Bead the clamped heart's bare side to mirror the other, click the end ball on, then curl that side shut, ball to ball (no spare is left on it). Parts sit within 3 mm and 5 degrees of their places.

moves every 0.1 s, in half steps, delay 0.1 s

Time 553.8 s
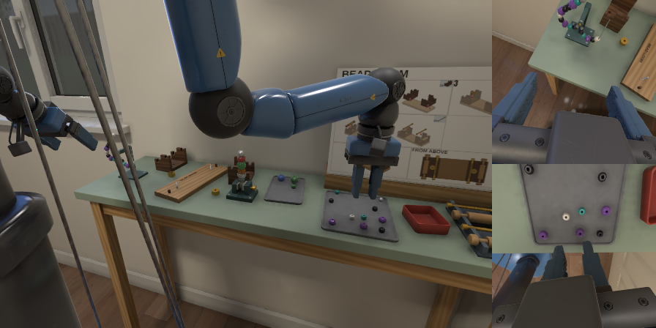C522 R565579378499600500599501484024e491516349 L388549411507573568599500489094e363506294

R506534499499500498500
R504514500
hold
hold
hold
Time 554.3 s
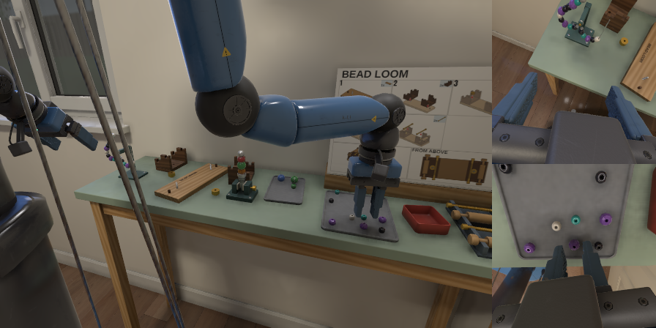C522 R566584377500600500599500484024e492516350 L388549411507573568599500489094e363506294

R498512501
R497524499
R499528498
R500524500
R500520500
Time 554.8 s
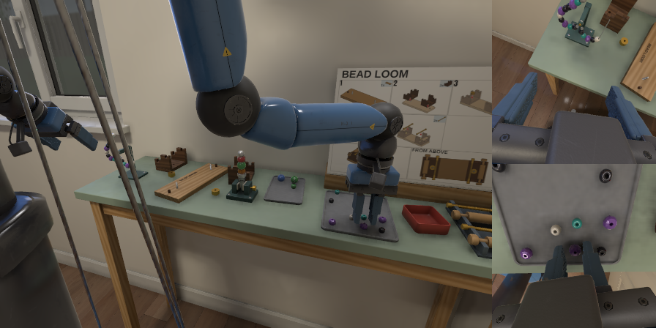C522 R566590377500600500599500484024e492515350 L388549411507573568599500489094e363506294

R500518500
R500510500
hold
hold
R500500500500500500475
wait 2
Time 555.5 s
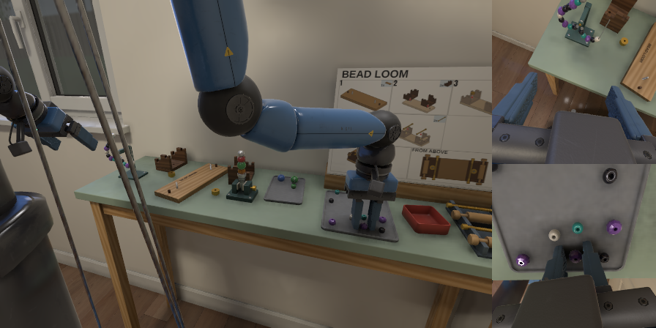C522 R566592377500600500599500484024e493515350 L388549411507573568599500489094e363506294

hold
hold
hold
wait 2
R500492500
R500482500
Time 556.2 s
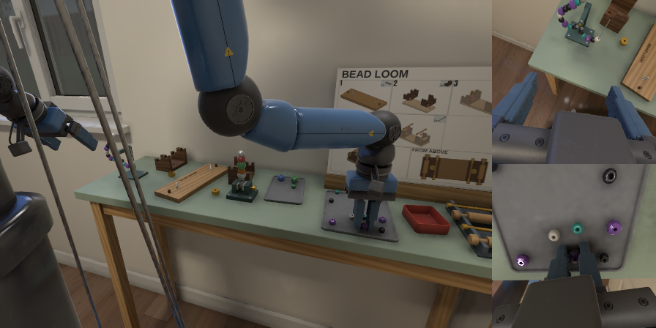C522 R566592377500600500599500484017e493515350 L388549411507573568599500489094e363506294

R496462502
R492438502
R487416504
R484402508
R478398513
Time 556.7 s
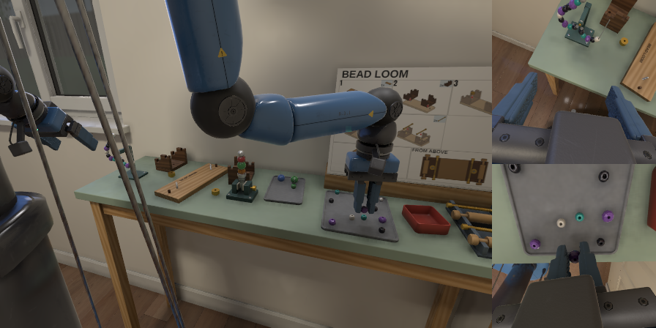C522 R564576378500600500599500484017e489516349 L388549411507573568599500489094e363506294

R469402522
R455418540
R444438557
R432462570
R427484577
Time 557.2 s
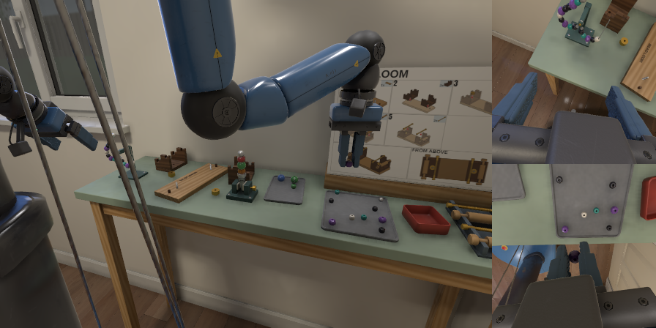C522 R552554389501600500599499484017e485516349 L388549411507573568599500489094e363506294

R426496580
R425498582501498502500
R425498582
R424500581
R420500576
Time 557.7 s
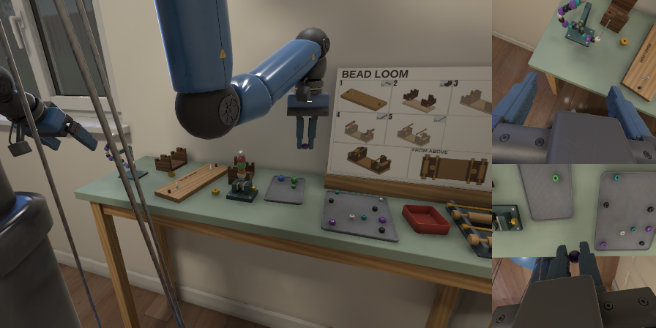C522 R531552411500600499599500484017e484516351 L388549411507573568599500489094e363506294

R417500571
R412500565
R406500558
R403500551
R401500548
